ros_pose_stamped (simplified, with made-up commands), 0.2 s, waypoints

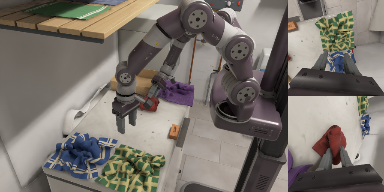R 481 -145 53, 25 70 -67, 23 63 74, 28. L 425 336 229, 0 0 -100, 34 94 0, 50. Base. Camera 142 968 812, 27 -79 -54, -94 -34 2
right_pose: {position: {x: 0.4807, y: -0.1451, z: 0.0535}, orientation: {x: 0.159, y: 0.900, z: 0.401, w: 0.068}}
right_gripper: {position: 0.0283}
left_pose: {position: {x: 0.4246, y: 0.3363, z: 0.2291}, orientation: {x: 0.174, y: 0.985, z: -0.001, w: 0.001}}
left_gripper: {position: 0.0498}
base: {forward: 0.0000, left: 0.0000, turn_left: 0.000}

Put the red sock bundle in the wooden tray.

right_pose: {position: {x: 0.4771, y: -0.1615, z: 0.0576}, orientation: {x: 0.160, y: 0.899, z: 0.401, w: 0.068}}
left_pose: {position: {x: 0.4246, y: 0.3362, z: 0.2292}, orientation: {x: 0.174, y: 0.985, z: -0.001, w: 0.001}}
base: {forward: 0.0001, left: 0.0000, turn_left: 0.000}
